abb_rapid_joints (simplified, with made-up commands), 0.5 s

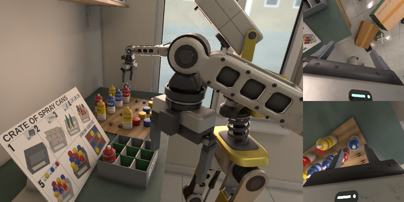R joints 105 69 -117 46 -80 77 22, 445 -655 156, 10 -11 -99, -72 -69 0, 63. L joints 121 74 -97 100 -77 110 -118, 386 394 308, 0 0 -100, -57 82 0, 110. Torso joints 469. Base. Camera 496 709 566, -15 -91 -38, -99 14 6
T_ROB_R: MoveAbsJ [104.7,69.0,-116.5,45.8,-80.5,76.6,21.5], v10, fine, tool0;
T_ROB_R: g_MoveTo 62.8;
T_ROB_L: MoveAbsJ [120.5,73.8,-97.1,100.0,-77.5,110.3,-117.7], v10, fine, tool0;
T_ROB_L: g_MoveTo 110.0;
Set_torso [469.4];
Set_base [0.0,0.0,0.0];

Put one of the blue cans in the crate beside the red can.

T_ROB_R: MoveAbsJ [103.1,68.6,-116.3,44.5,-79.9,75.4,20.6], v20, fine, tool0;
T_ROB_L: MoveAbsJ [120.5,73.8,-97.1,99.9,-77.4,110.3,-117.7], v10, fine, tool0;
